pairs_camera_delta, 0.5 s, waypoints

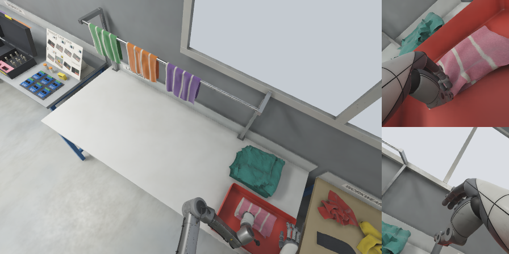R 511 555 1117, 27 -43 86, 33 -80 -51, 61, tips 12 12 134, 25 89 135, 7 90 135, -12 90 131. L 358 617 1353, -7 47 88, -52 74 -44, 7, tips 17 -39 134, 25 -61 135, 6 -62 135, -11 -62 131. Base. Camera 1461, 11 -53 -84

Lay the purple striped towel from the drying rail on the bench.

R: position x=+0 y=+0 z=+0 grip=+1 thumb thumb_x=+0 thumb_y=+0 thumb_z=+0 index index_x=+0 index_y=+0 index_z=+0 middle middle_x=+0 middle_y=+0 middle_z=+0 ring ring_x=+0 ring_y=+0 ring_z=+0 | L: position x=-25 y=-24 z=-51 rotation rx=+2.9 ry=+4.5 rz=-1.7 grip=+10 thumb thumb_x=-1 thumb_y=+6 thumb_z=+0 index index_x=+0 index_y=-7 index_z=+0 middle middle_x=+0 middle_y=-6 middle_z=+0 ring ring_x=+0 ring_y=-7 ring_z=+0
